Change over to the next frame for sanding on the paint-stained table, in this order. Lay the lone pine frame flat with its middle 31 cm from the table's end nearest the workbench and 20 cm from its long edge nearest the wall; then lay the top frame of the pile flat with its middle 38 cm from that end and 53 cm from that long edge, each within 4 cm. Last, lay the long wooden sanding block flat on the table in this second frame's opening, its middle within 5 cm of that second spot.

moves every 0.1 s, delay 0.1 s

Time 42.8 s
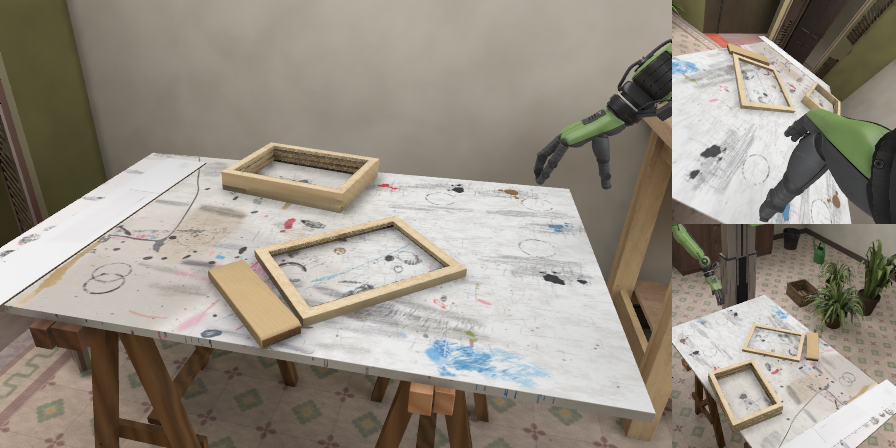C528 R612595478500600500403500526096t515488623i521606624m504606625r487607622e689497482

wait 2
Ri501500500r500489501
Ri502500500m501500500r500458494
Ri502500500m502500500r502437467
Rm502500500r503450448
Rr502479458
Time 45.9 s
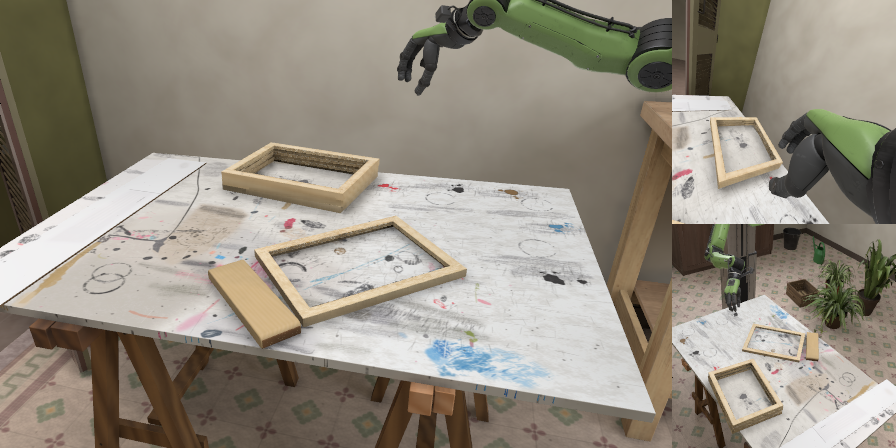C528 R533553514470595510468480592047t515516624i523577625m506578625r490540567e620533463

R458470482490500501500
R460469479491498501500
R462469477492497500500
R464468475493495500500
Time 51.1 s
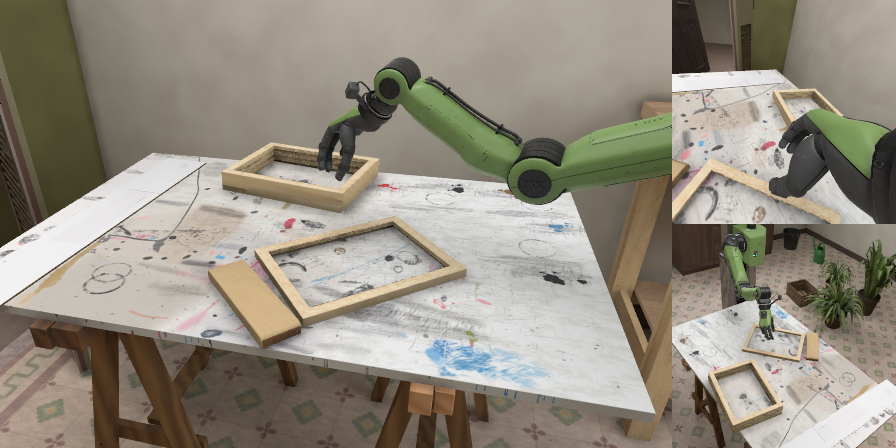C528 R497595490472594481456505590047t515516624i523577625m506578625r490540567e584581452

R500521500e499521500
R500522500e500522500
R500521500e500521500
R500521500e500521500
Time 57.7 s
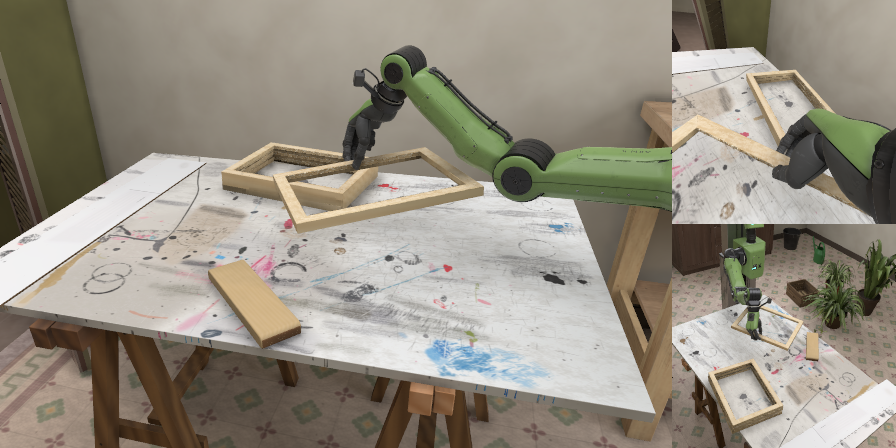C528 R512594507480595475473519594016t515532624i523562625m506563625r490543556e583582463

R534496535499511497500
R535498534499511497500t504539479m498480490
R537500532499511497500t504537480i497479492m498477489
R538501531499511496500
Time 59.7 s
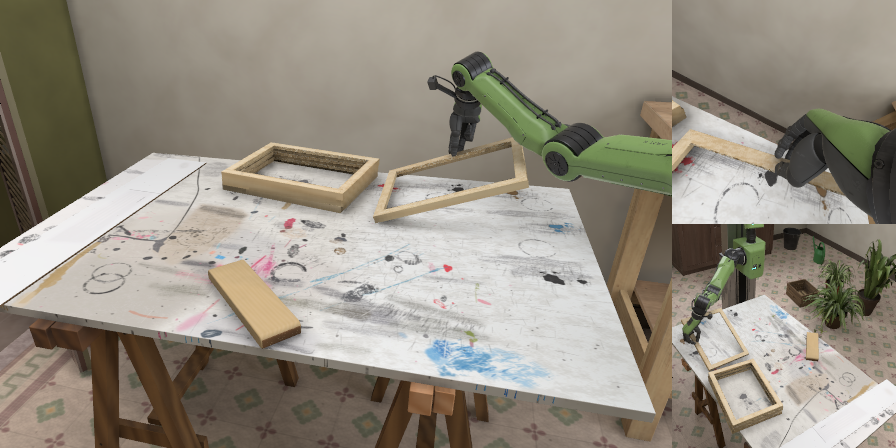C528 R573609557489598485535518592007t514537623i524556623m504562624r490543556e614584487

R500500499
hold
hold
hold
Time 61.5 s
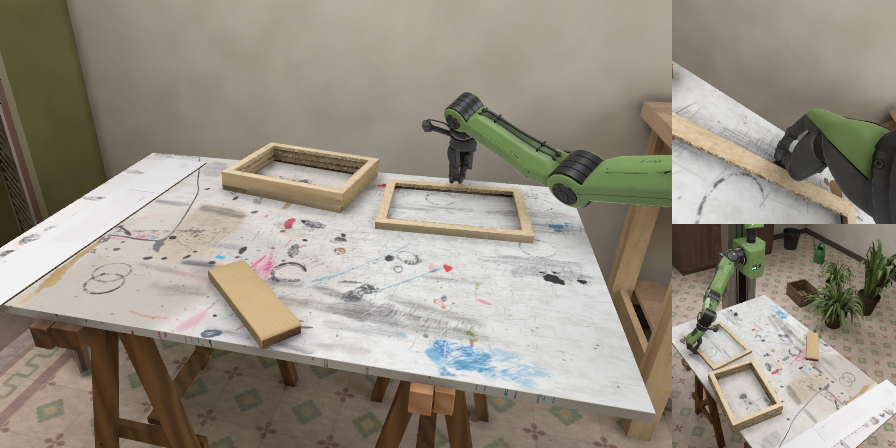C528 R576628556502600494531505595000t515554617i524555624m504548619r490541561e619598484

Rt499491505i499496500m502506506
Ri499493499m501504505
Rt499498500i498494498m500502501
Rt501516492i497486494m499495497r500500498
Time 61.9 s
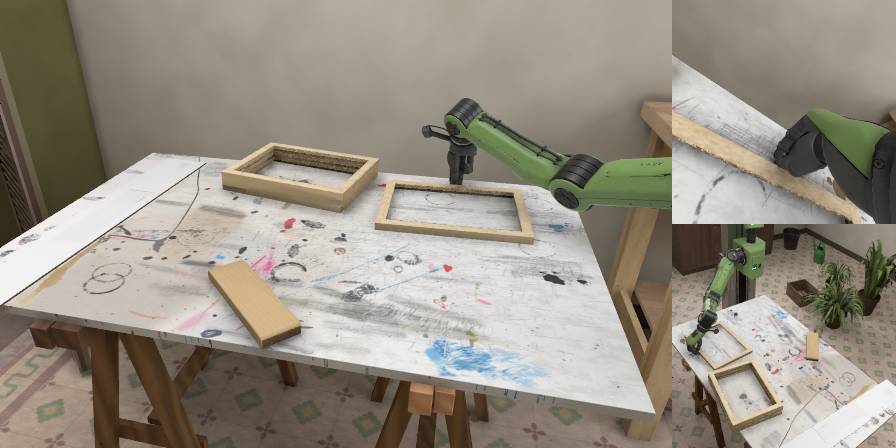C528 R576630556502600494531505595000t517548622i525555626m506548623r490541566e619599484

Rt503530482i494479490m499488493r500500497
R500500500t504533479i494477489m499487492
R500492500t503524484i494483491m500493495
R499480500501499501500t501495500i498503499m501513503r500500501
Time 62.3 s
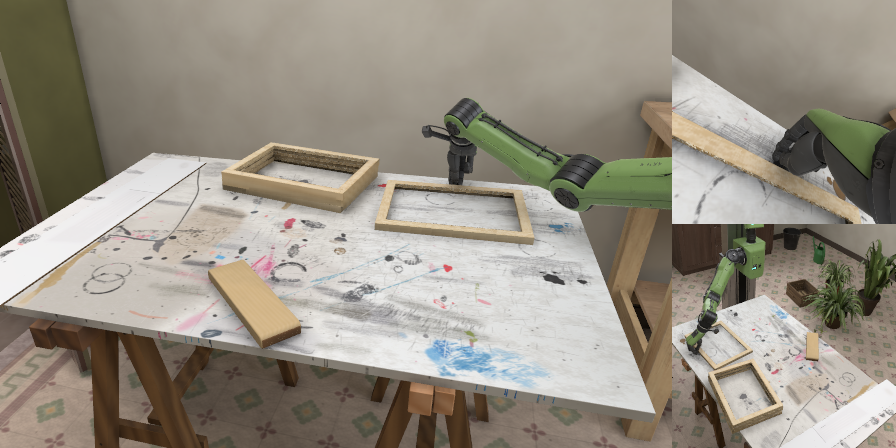C528 R576630555502600494531505595000t516557618i524549624m505542619r490541563e619598484

R495472501503496502500t500467506i501522501m501526506r500500503
R489472501505491502500t499458507i502525503m500531508
R483478501507487501500t499459507i502523503
R478485501509484501500i500511501m500518503
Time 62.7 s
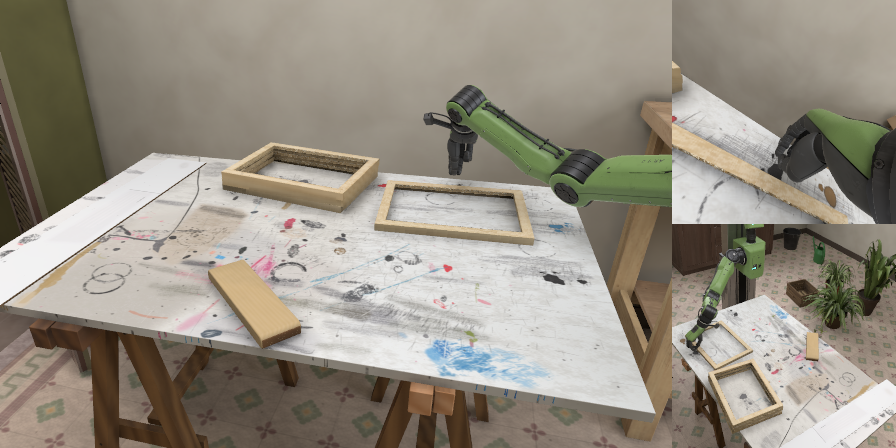C528 R573619556501600499523501597026t515528624i525571626m505567624r490541566e619597485

R476491501510483500500
R475494500510483500500
R475495499509483499500t501500501i499500499m501501500
R474496498509483499500
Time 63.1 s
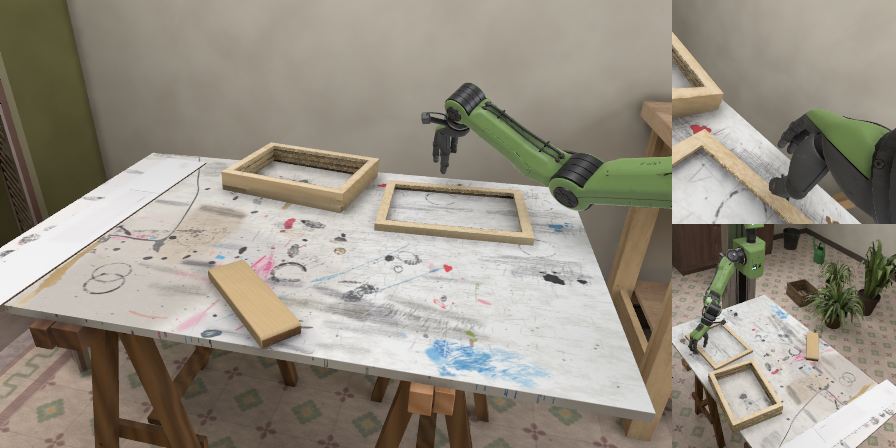C528 R563616557499599513499487599048t514515623i524578626m505578625r490541566e618599483

R473496497509482498500
R472497496508482497500
R472497497507482496500
R471497497507483496500
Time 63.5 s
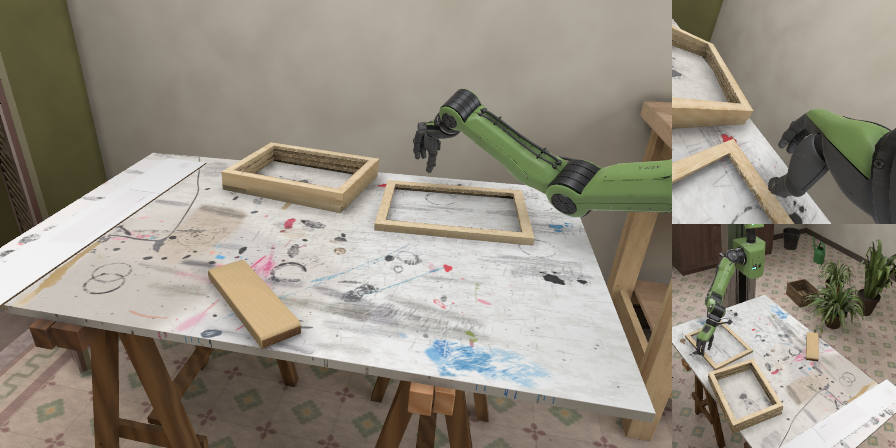C528 R552614556498597524473476593047t515516624i524577625m506578625r490541566e615601481

R471496497507483495500
R470497496507483494500
R469497496506482493500
R468497495506483493500
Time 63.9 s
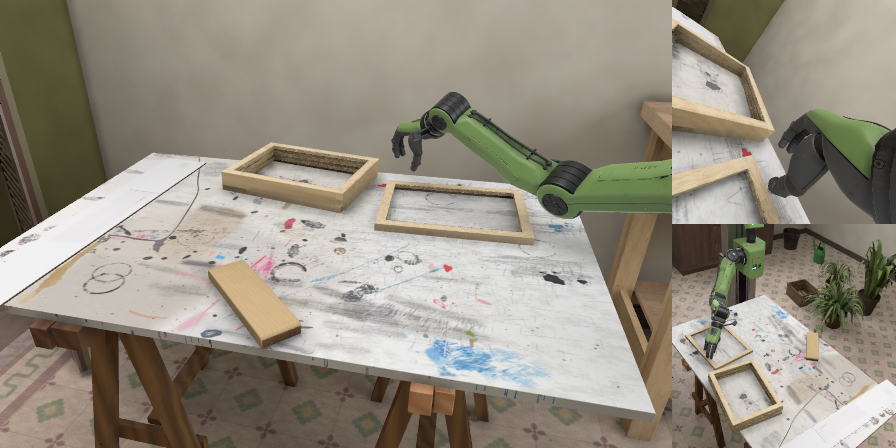C528 R540613555499595533449471581047t515516624i524577625m506578625r490541566e608599478

R469495494506483493500
R469496493506483492500
R469495492506484492500
R470495491506484492500
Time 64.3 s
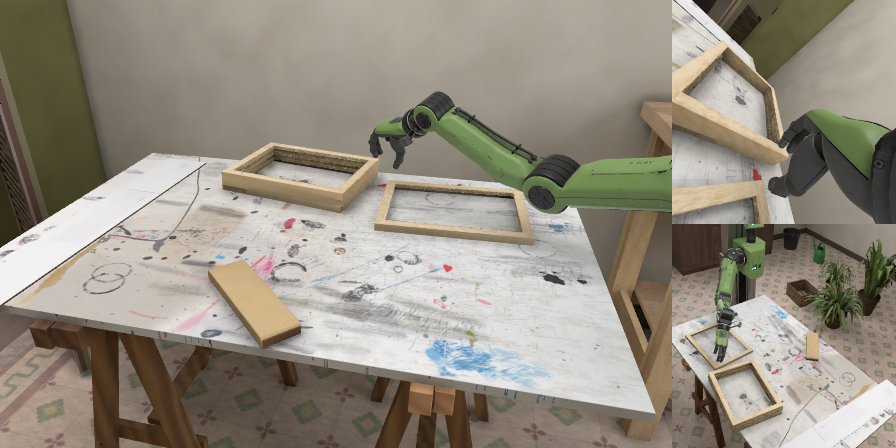C528 R528611553501592540428473564047t515516624i524577625m506578625r490541566e599593475

R473496490506486493500
R476498490505488494500
R480501491505490495500
R483504492504491496500
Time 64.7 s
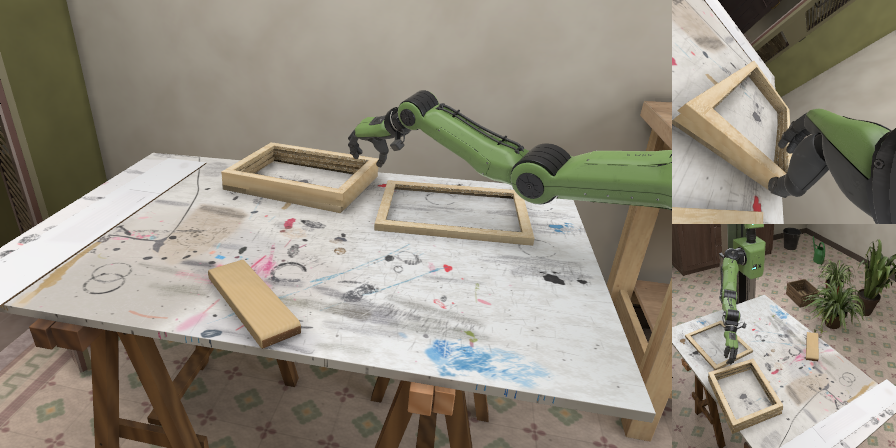C528 R517610550501588547415476546047t515516624i524577625m506578625r490541566e592587471

R489505495503494497500
hold
R499501499
hold
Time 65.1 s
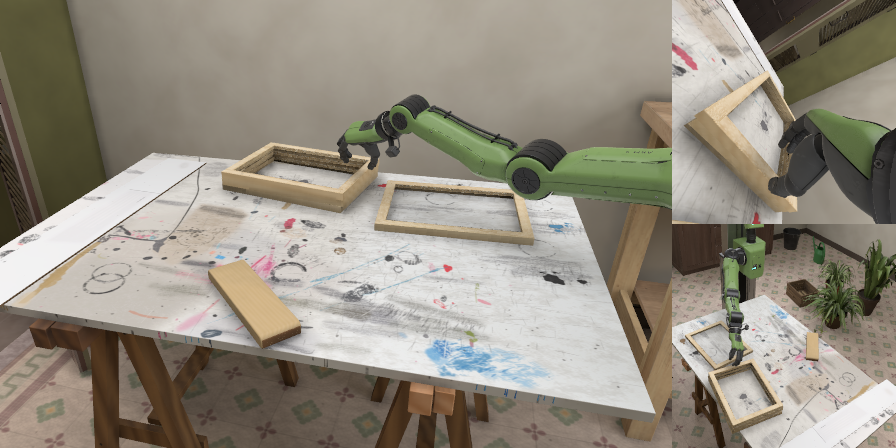C528 R513611548501586551411478539047t515516624i524577625m506578625r490541566e591586470

hold
hold
hold
R500499501
hold
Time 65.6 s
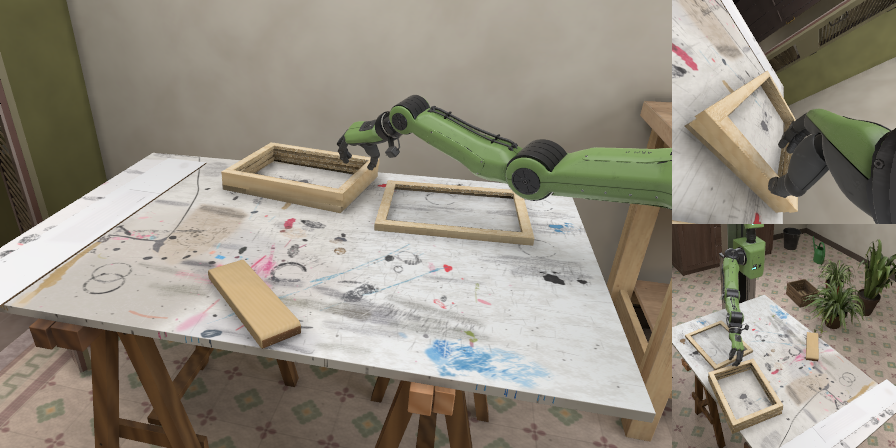C528 R513611548500586550411478539047t515516624i524577625m506578625r490541566e591586470

hold
hold
R500509501
R500516501499501500500
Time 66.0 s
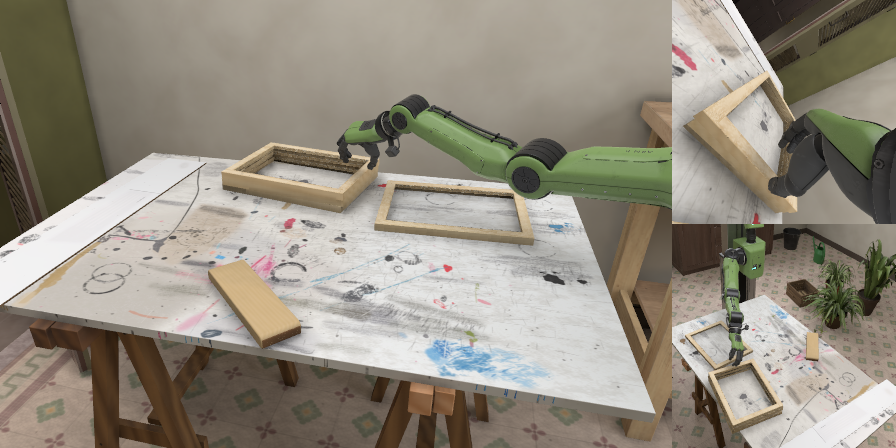C528 R513612549500586551411477539047t515516624i524577625m506578625r490541566e591586470

R500520501
R499518500
R499516500500500500500
R500512500
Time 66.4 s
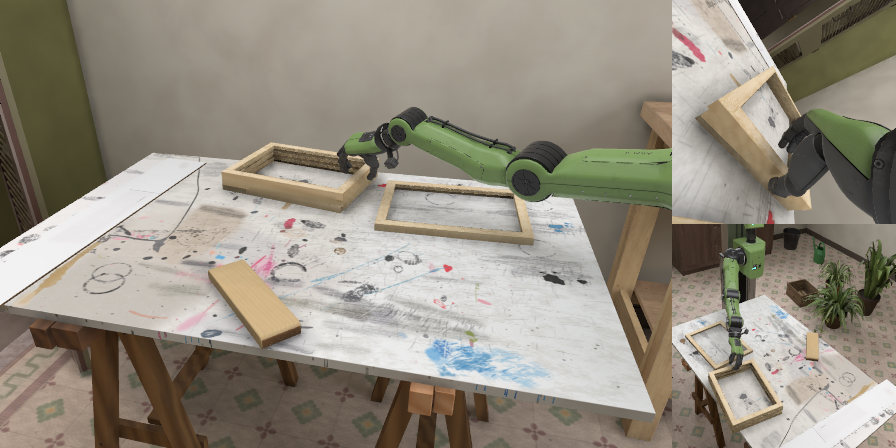C528 R513620549501587549411478540047t515516624i524577625m506578625r490541566e591587470

R500506500
hold
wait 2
R500500500t500505500i500495500m500495500
hold
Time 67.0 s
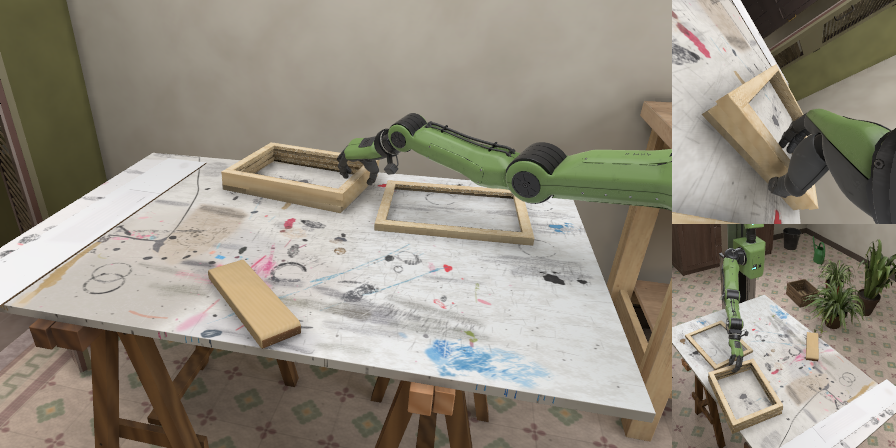C528 R513622549500587549411478540047t515516624i524577625m506578625r490541566e591588470

Rt500505500i500495500m500495500
Rt500504500i500495500m500495500
Rt500504500i500495500m500495500
Rt500504500i500495500m500495500
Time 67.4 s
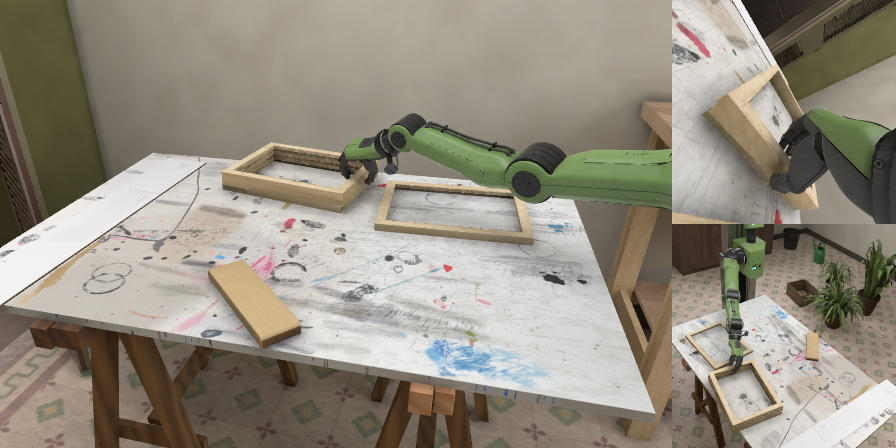C528 R513622549500587549411478540033t515522625i524570626m506571625r490541566e591588470

Rt500505500i500495500m500495500
Rt500505500i500495500m500495500
Rt499505500i500494500m500495500
Rt499505500i500494500m500499500
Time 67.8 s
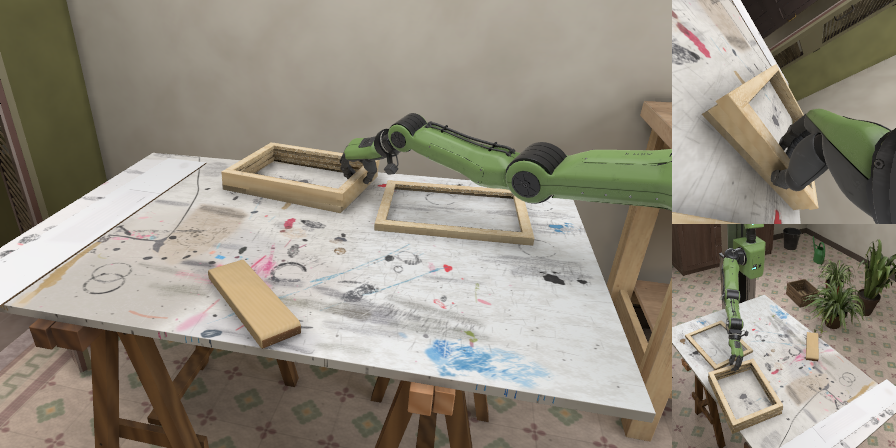C528 R513622549500587549411478540022t516528625i524564626m506565625r490541566e591588470

Rt499500500i500494500
Rt501510497i499496498m500495498
Rt503526490i498489495m499487494r500500497
Rt505540481i496482492m499481491
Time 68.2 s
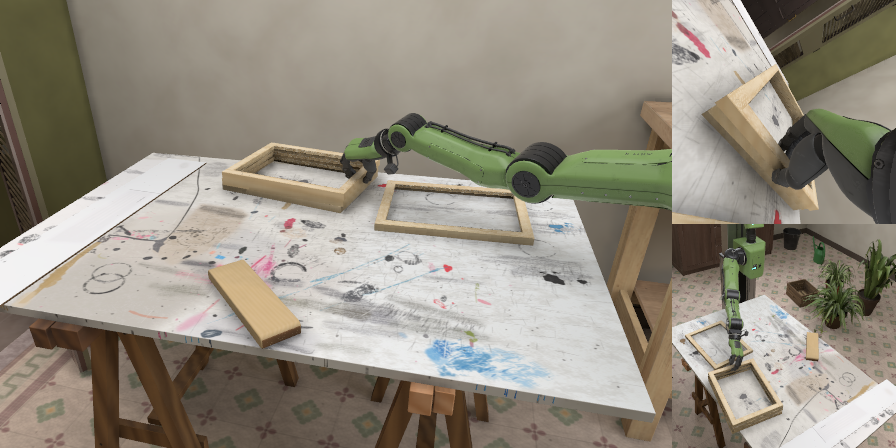C528 R513622549500587549411478540018t515529624i524561626m506563625r490541566e591588470

Rt506542479i496479491m499479490r500500497
Rm499478489r500500497
Rt507540479i498478490
Rr500500497
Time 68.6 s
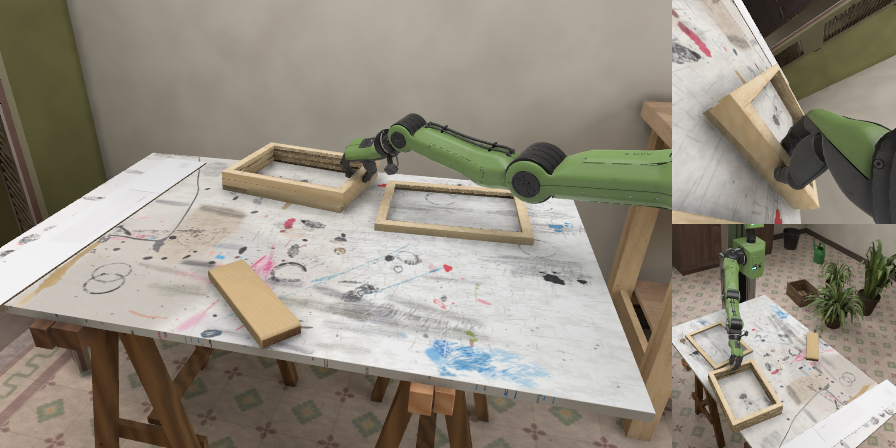C528 R513622549501587549411478540015t513532624i522561625m507563625r490541562e591588470

Rr500500497
hold
Ri494481492r500501497
R498501499
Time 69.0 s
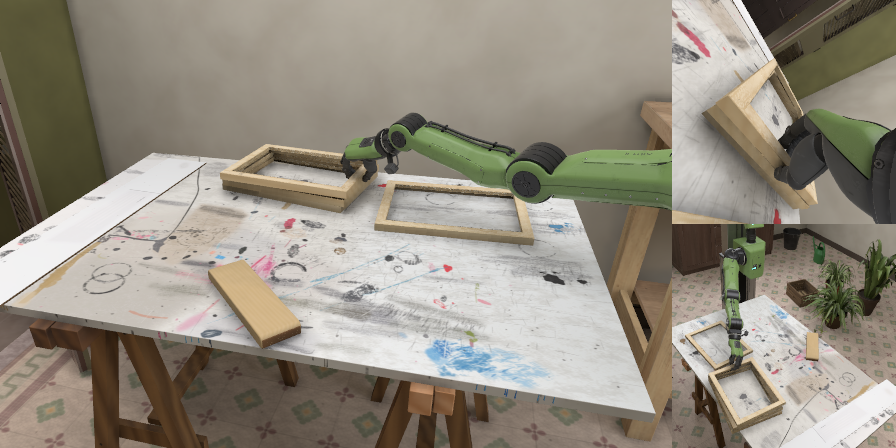C528 R513622549501587549411478540014t513532624i526558624m507564625r490541558e591588470

Rt509540479
R498500499500500501500r499501499
hold
hold
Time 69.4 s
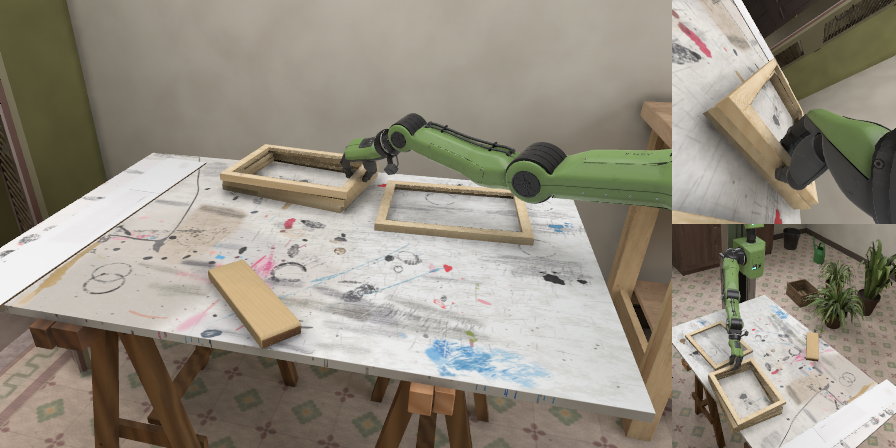C528 R513622549501587549411478540015t512532623i523559625m507564625r490542556e591588470

Rt511540479i497480491m498477488r500501500
R499497500
R499492500e500492500
R499486500e500486500
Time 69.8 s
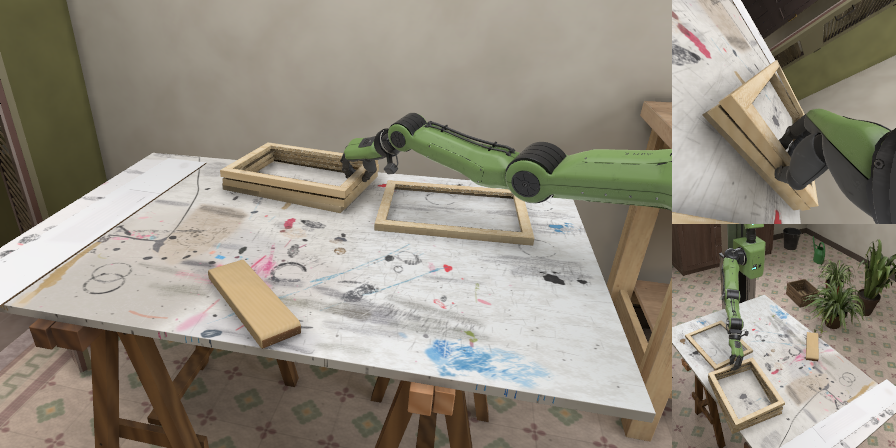C528 R513621549501587549411478540014t513532624i526558625m504563625r489543556e591586470

R499479500e500481500
R500474499e500480500
R499471500e500478500
R499475500e500480500
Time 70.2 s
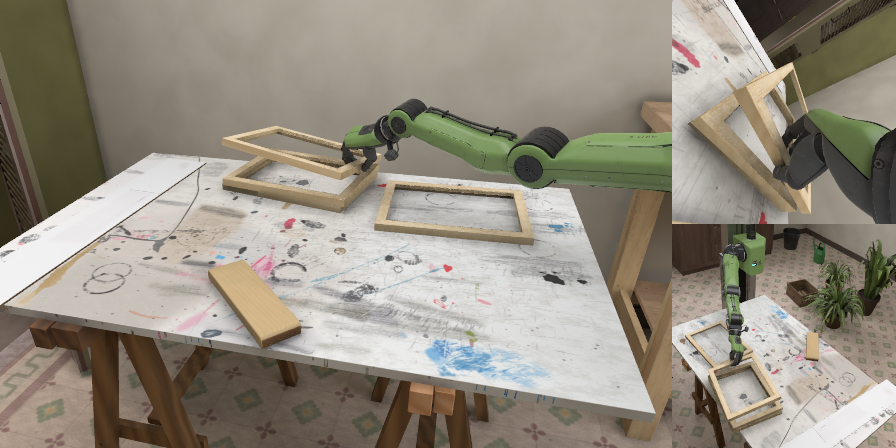C528 R513611549501587549411478540013t515532624i526557624m503563625r489543556e590578470

R499480500501500501500e500482500
R500481500e501482500
R500477500e501479500
R500475499e500477500
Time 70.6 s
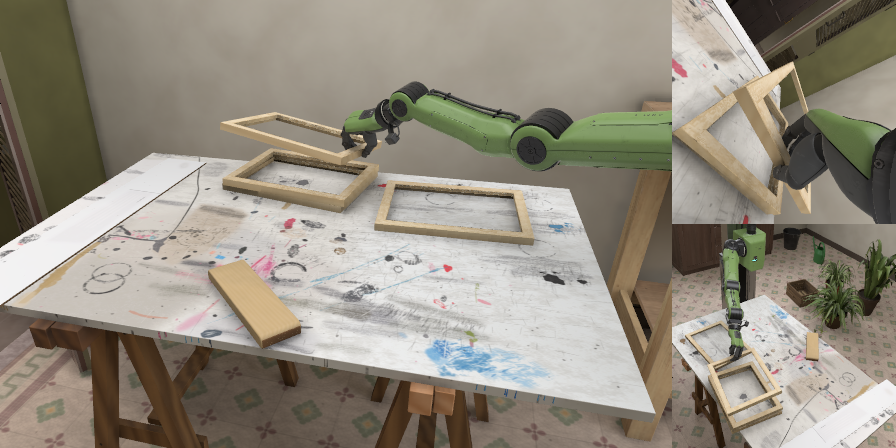C528 R513603549501587549411478540013t515532624i526557624m503563625r489543556e591569470

R499475499e500477500
R499475499e500477500
R499476500e500477500
R500476500e500477500
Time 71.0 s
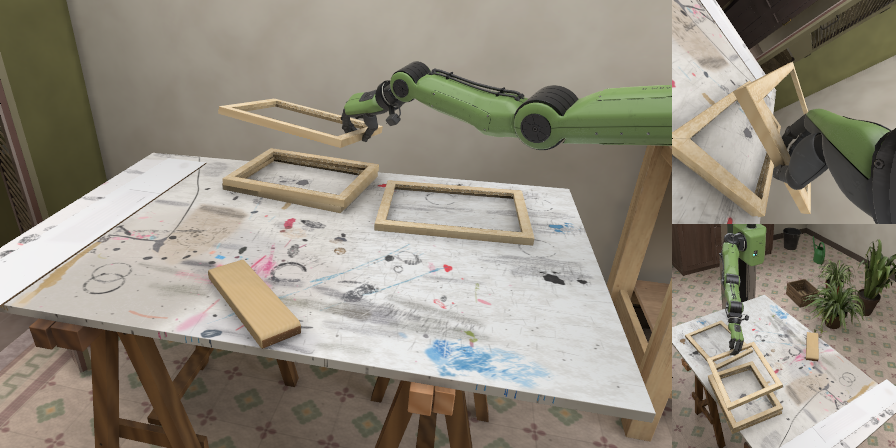C528 R513592549501587549411478540013t515532624i526557624m503563625r489543556e591559470

R500476500e500477500
R500475500i494481491e500477500
R499475500e500477500
R499476499e500478500
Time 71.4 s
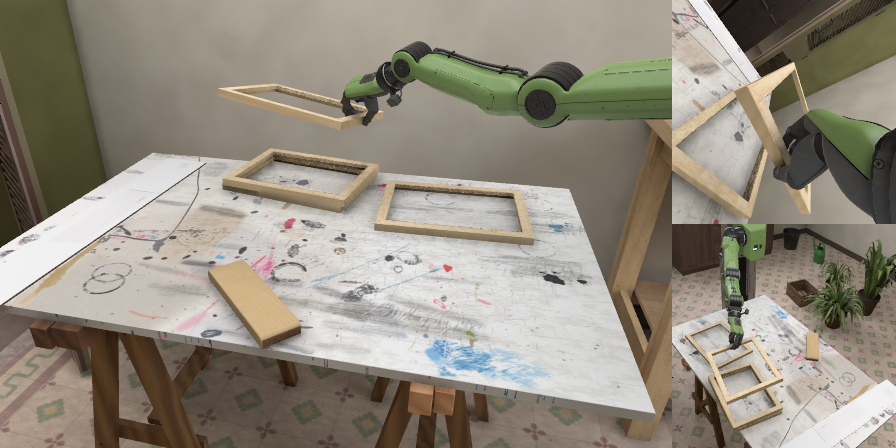C528 R513583549501587549411478540013t515532623i522558624m503562625r489543556e591549470

R499476499e500478500
R500478499e500478500
R500481500t503539480e500479500
R500487500501500501500e500485500
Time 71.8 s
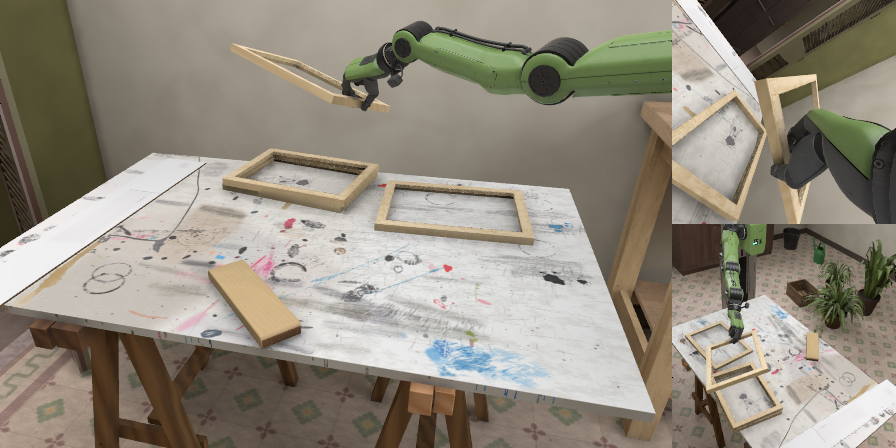C528 R513574549500587549411478540012t520533623i521559625m503560624r489543556e591540470

R500493500t500538480
hold
hold
hold
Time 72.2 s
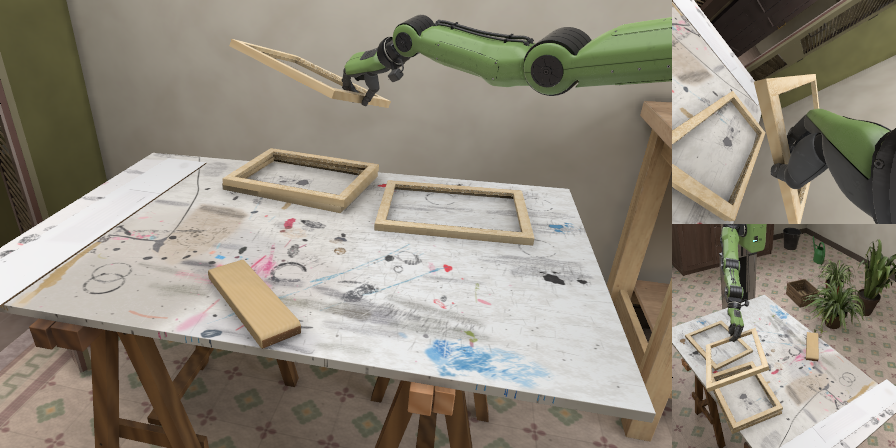C528 R513573549500587549411478540012t519533623i521559625m503560624r489543556e591538470

Rt499538480
R500498499
R499499498502499500500
R500502495504498499500
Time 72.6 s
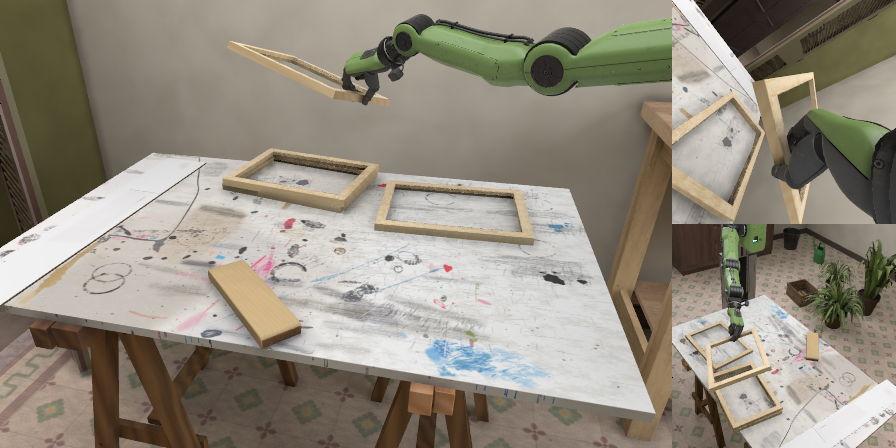C528 R513572549500587550411478539012t517533623i521559625m503561625r489543556e591539470

R500505490506496498500t499538480i499480491m502479488
R501507484507494496500
R502510478508492495500
R503513472509491495500t501537481i499481492m498479489
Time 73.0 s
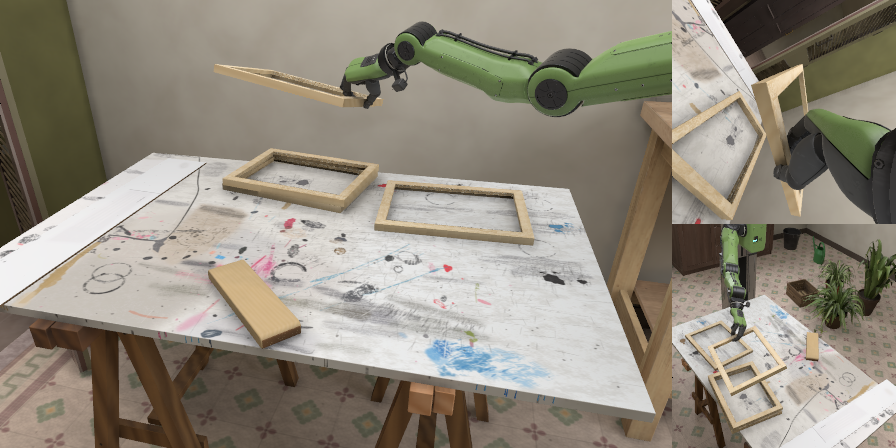C528 R513575543501582558407480530013t511533623i521557624m508564625r489543556e595550468

R506517466509490495500
R508519462509490495500t512536482i500486494m496476487
R511521459508489496500t520535484i500489495m496474486
R512521457508489496500t526534484i500492496m495474485
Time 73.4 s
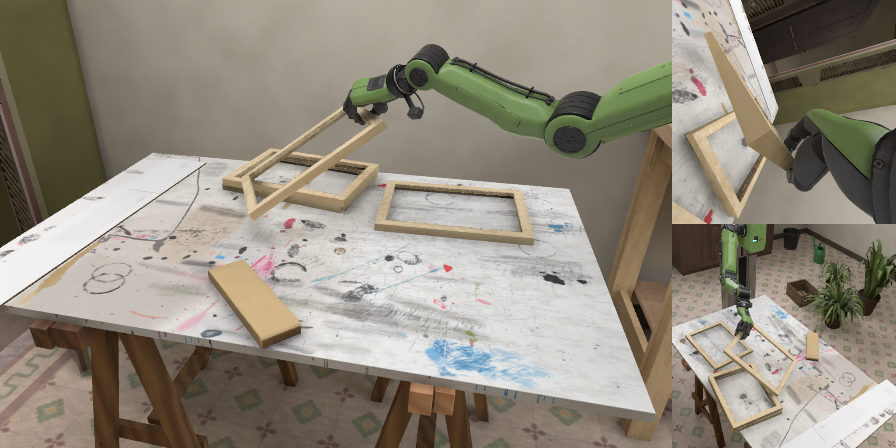C528 R516583529498574567402485514006t496537619i522551622m510565626r489543556e605568463

R514521456506490496500t527534484m495473484
R516521457505490496500t528535483m497472483
R517521457505490497500
R519521458504491498500t523537481
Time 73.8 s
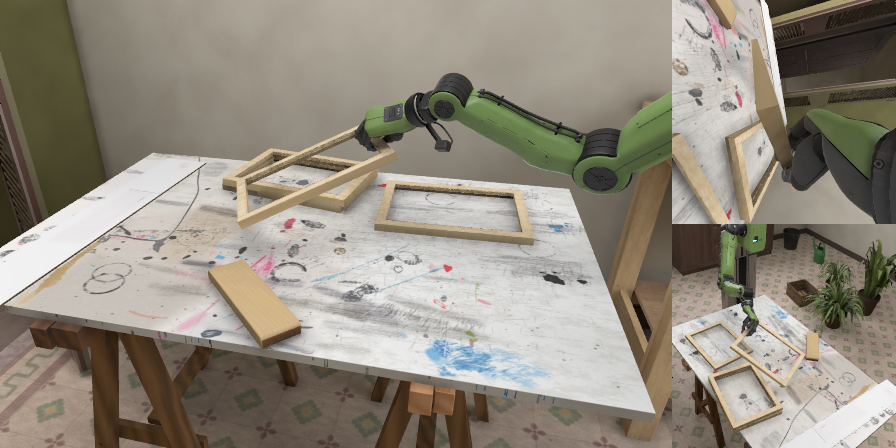C528 R523592511491568572400491497010t505534622i522554623m507565626r489543556e617581457

R520519458503491498500t522537481i498488495m497472484
R521519458503491498500
R523518459502491498500
R525518460502492498500t517538480i497484493
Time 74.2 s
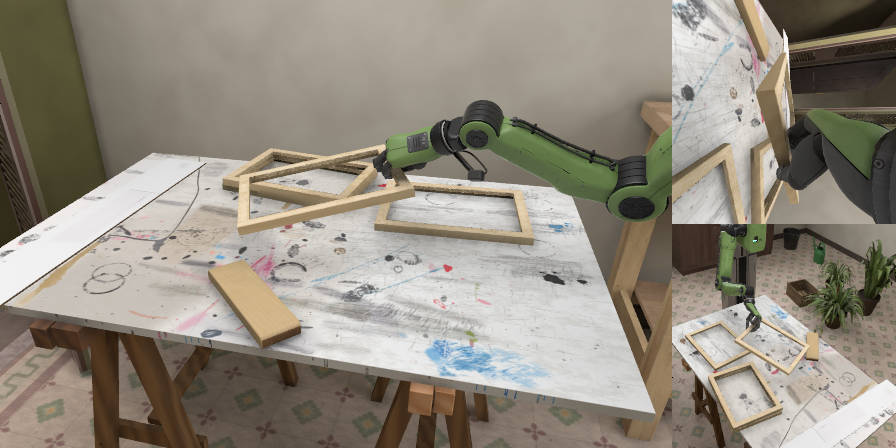C528 R532600494484566574401495484012t512533623i523556624m508564626r489543556e630590450

R526516460501492499500
R527515461501492499500
R528514461500493499500
R529514462500493499500
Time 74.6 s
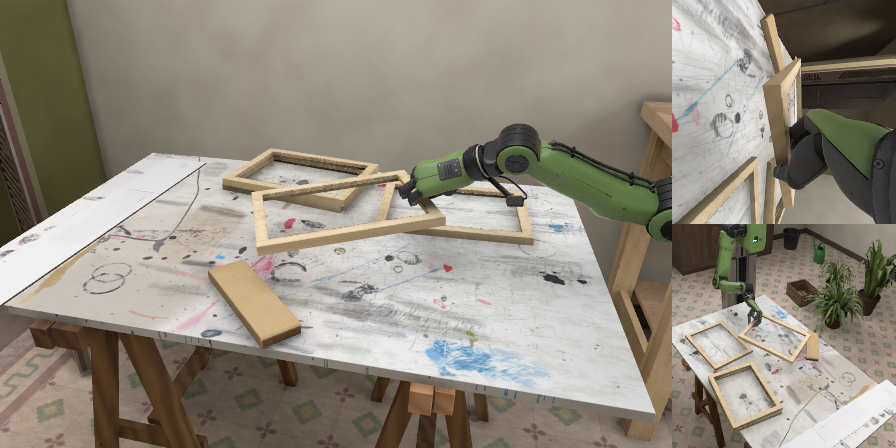C528 R543607478478565572404498472013t516533623i524557625m508563625r489543556e645595442

R530514462500493500500
R530513464500493500500i496482491m497476485
R529511467499494500500
R526511470499496500500t508538479
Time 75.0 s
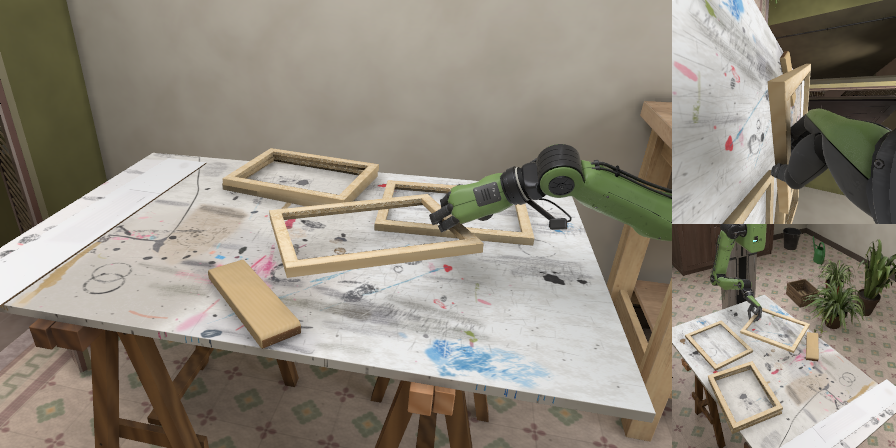C528 R555612463471566569407499463012t519532624i524557625m508562625r489543556e659597433

R522511474498496500500
R519511479
R514511483498498500500
R509511487
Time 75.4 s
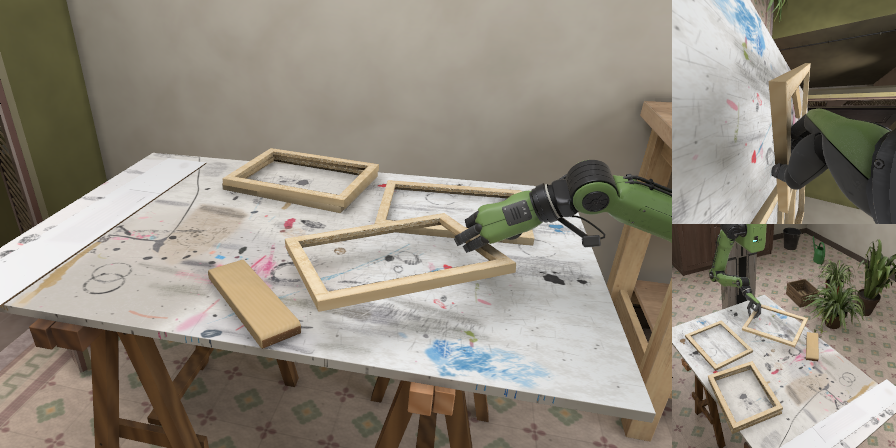C528 R562617454469568566409499458012t518533623i524557625m508562625r489543556e669597425

R505508492t507538480
R502504497499500501500
hold
hold
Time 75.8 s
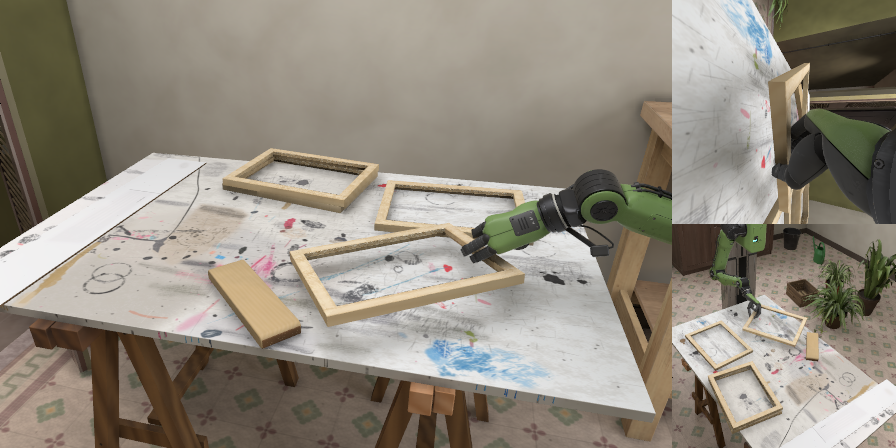C528 R564619452469569565409499458012t518533623i524557625m508562625r489543556e671597423

R500499499
hold
Rt507538481i496483492m497476485
R501499499
hold
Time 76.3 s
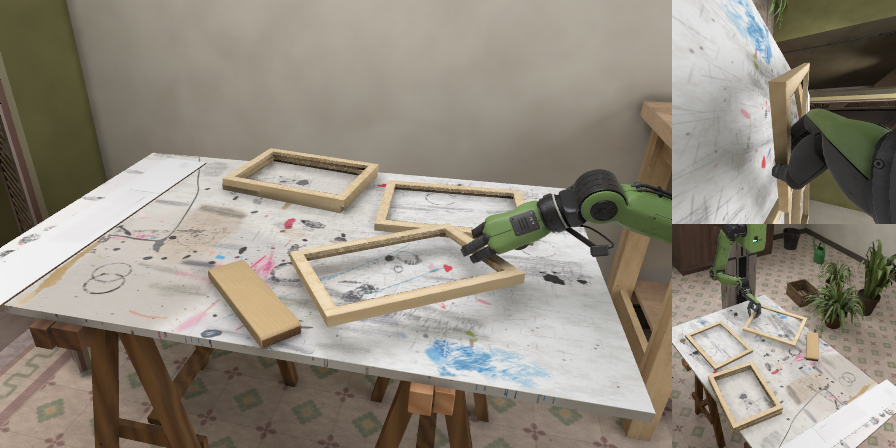C528 R564619452469569565409499458012t517533623i523558625m506562625r489543556e671597423

hold
hold
R500505502501500499500
R501511504502499498500
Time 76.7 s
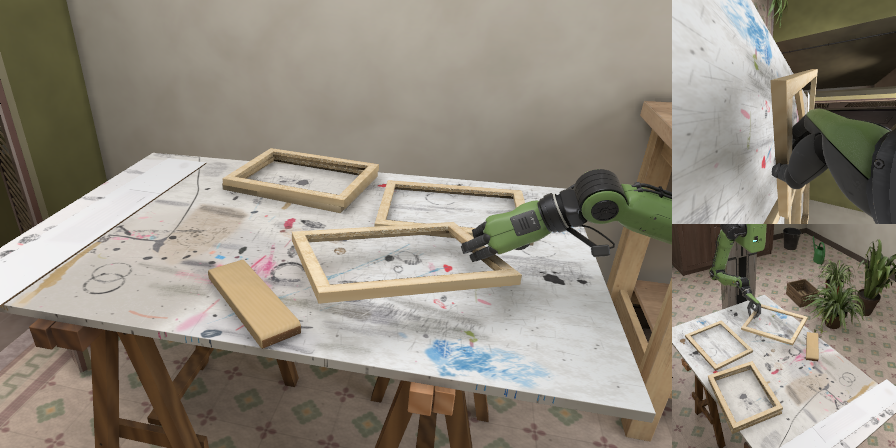C528 R564619452469569565409499458012t518533623i522558625m505562624r489543556e671597423

R502516505502499498500t506537481m500477486
R502517504502499498500
R502516503501499498500
R501513502501499499500t504537481
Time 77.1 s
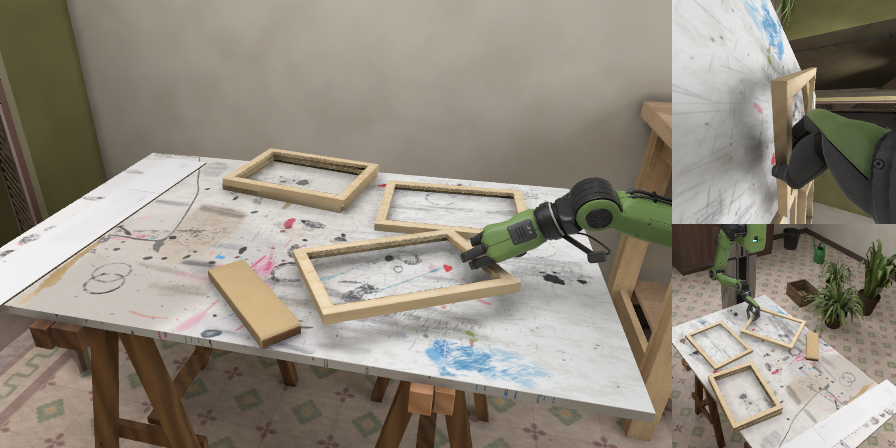C528 R565626454471568567410504456012t518533623i522558625m507562624r489543556e671597423

R501511501
R501509500500500499500
R500505499
hold
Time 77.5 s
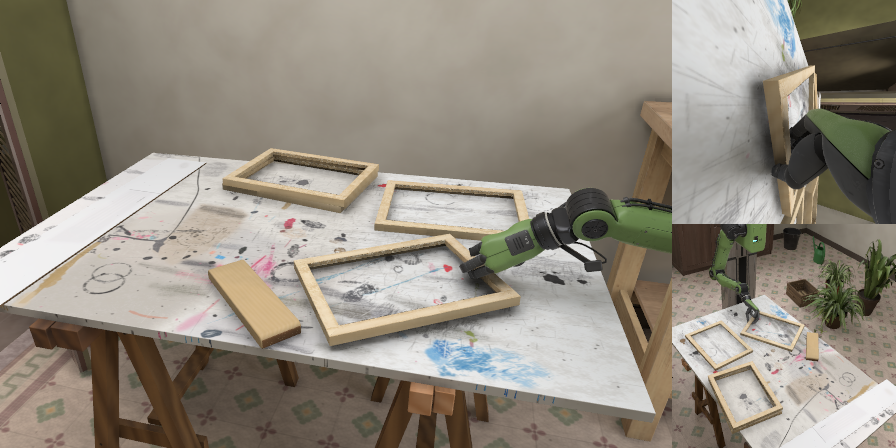C528 R565630455471568567410506456012t518533623i521558625m507562624r489543556e671597423

hold
R500502499500500499500t501520493i500491497m499488494
Rt500501500i500500501m500499500
Rt500499500i500502500m500501500
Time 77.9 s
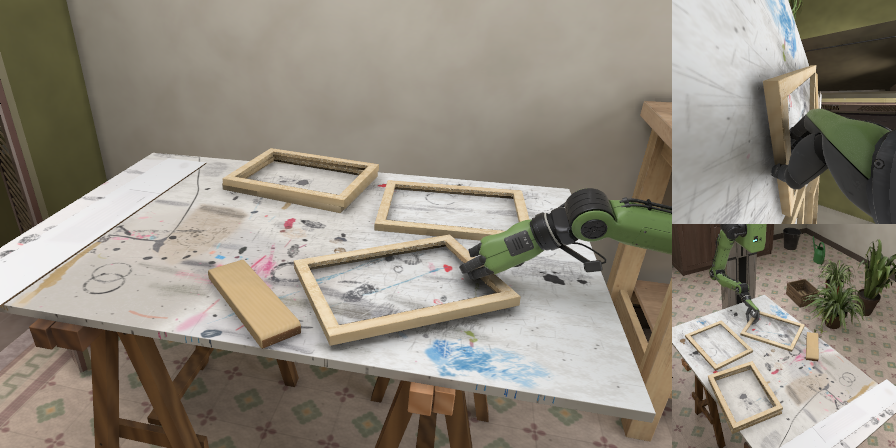C528 R565630455472568567411507456013t518531624i522558625m507562624r489543556e670597423

Rt500499499i500503500m500503500
Rt500498499i500505500m500504500
Rt499493500i500511501m500508500r500499502
Rt498485500i501522501m500514501r500499505
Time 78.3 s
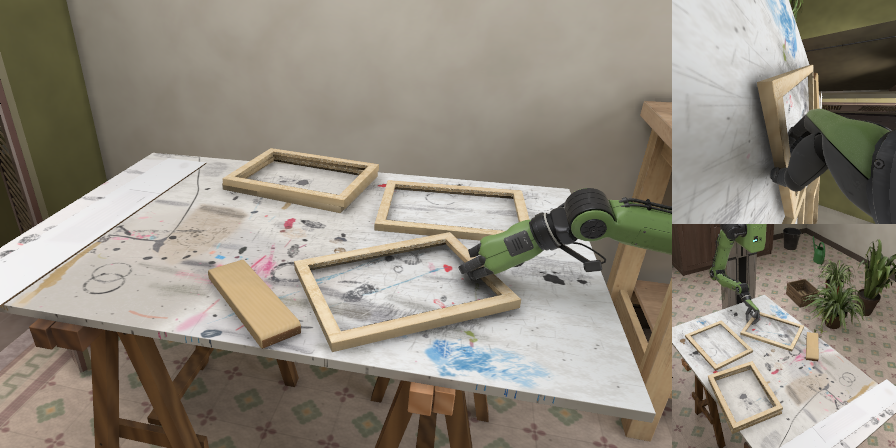C528 R565630455472568567411507456020t518527624i521559624m507565624r489543556e670597423

Rt498488501i503524501m500511501r500499505
Rt499494500i503522500r500499505
Rt499499500i504516500r500499505
Ri504512500r501499504
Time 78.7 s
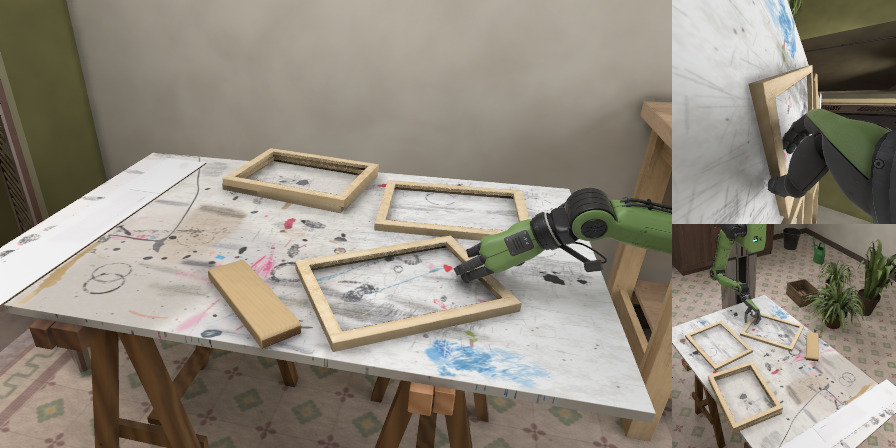C528 R565629455471568567411506456048t516515624i522579624m507577625r490542562e670597423

hold
Ri504507501r500499501
Ri505506501
Ri505505501
Ri505504501
Ri504503501
R501499501t500491501i504514500m499510500
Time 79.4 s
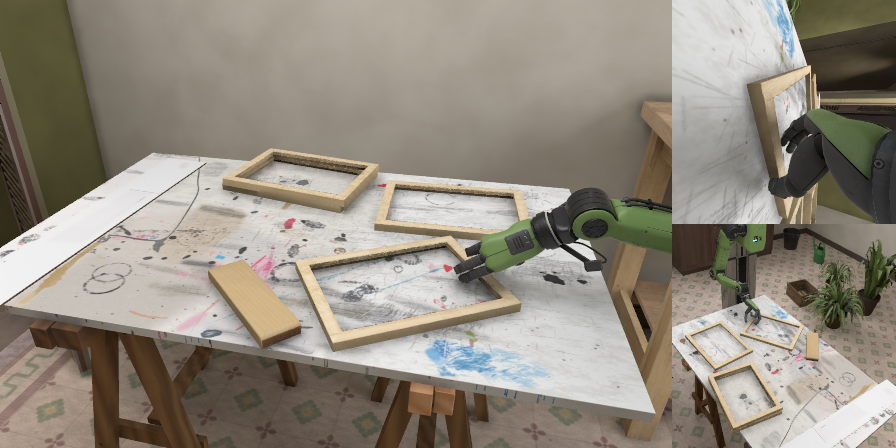C528 R565629455471568567410505456049t515515624i524581625m507577625r490540566e671597423

R500489501t500482501i505525498m499518500
R490480502500501499500t500477500i504532495m500523500
R476474504499503500500i499514498
R463476505497504500500i496499501
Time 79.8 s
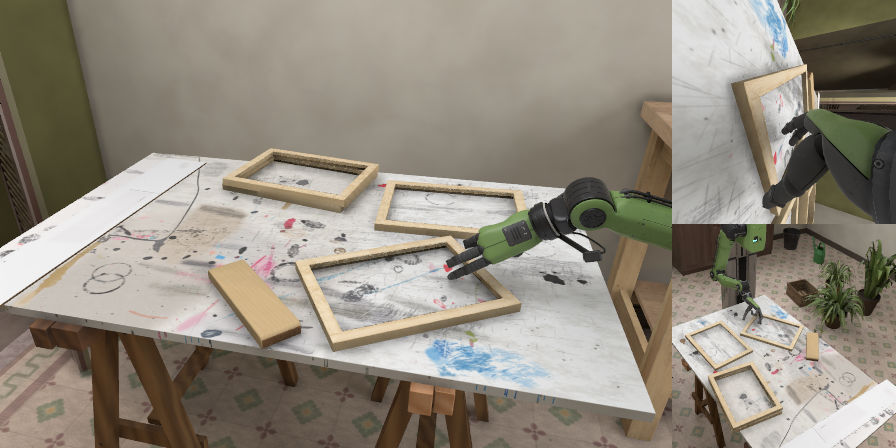C528 R561622456473569567410506458096t515493624i528611622m506601626r490540566e665598424

R454482505494505499500i496492503
R448485503493505499500
R447486500493504499500
R448485497493502500500
